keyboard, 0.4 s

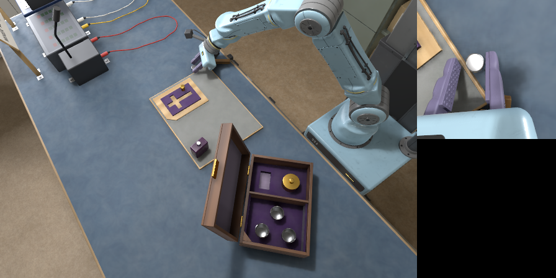R -116 863 759, -70 70 -12, -16 1 99, 33. Camera 890, -7 89 45, 100 7 0

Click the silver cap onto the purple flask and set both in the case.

> x19
